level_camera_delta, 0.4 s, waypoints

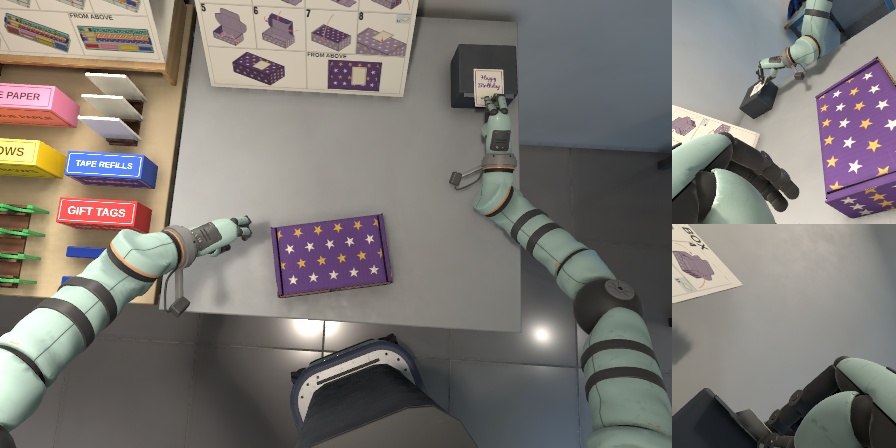R 306 883 418, 4 46 88, 2 -89 46, 0, tips 13 32 104, 18 41 105, 4 43 105. L -176 800 124, 7 100 5, -81 9 -58, 22, tips 13 -22 105, 17 -57 105, 3 -57 105. Base. Camera 1745, 0 98 19, 100 0 0

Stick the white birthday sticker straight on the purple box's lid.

R500489478500500500500t501512495i499494497m500498498 L500499498500500500501t500500500i500500500m500500500 B500500500
